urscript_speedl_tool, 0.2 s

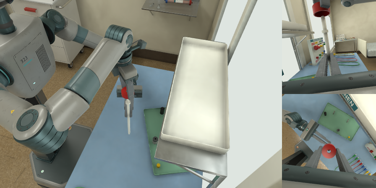R -40 618 556, 8 100 4, 46 0 -89, 51. L -41 777 559, 0 0 -100, -100 0 0, 11. Base. Camera 1845, 2 75 66, 100 -2 0

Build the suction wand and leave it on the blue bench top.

speedl(in_tool([-0.004, 0.001, 0.058, 0.00, 0.00, 0.00]), a=5) # right
rq_move(164) # right
speedl(in_tool([-0.001, -0.002, 0.000, 0.00, 0.00, 0.00]), a=5) # left
rq_move(255) # left
set_base([0.000, 0.000, 0.00])
